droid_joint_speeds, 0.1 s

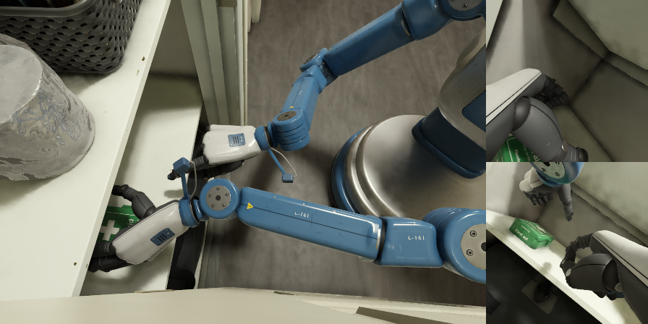R joints 8 33 -12 123 -20 -76 53, 732 -427 30, 48 -29 -83, 71 -42 56, 0, tips 46 111 134, 41 156 172, 8 57 91, -14 54 84, -31 53 77. L joints 74 -20 -83 36 -7 -32 154, 981 -430 165, 46 -83 -33, -89 -44 -13, 109, tips 21 -1 176, 30 -131 178, 6 -132 178, -18 -132 173, -39 -131 153. Torso joints 22. Camera 822 -124 745, -25 -33 -91, -77 63 -1

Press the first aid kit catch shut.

[0.00, 0.00, 0.00, 0.00, 0.00, 0.00, 0.00, 1.00, 0.000, 0.000, 0.000, 0.000, 0.000, 0.000, 0.000, 0.000, 0.000, 0.000, 0.000, 0.000, 0.000, 0.000, 0.000, 0.00, 0.00, 0.00, 0.00, 0.00, 0.00, 0.00, 0.20, 0.000, 0.000, 0.000, 0.000, 0.000, 0.000, 0.000, 0.000, 0.000, 0.000, 0.000, 0.000, 0.000, 0.000, 0.000, 0.000]
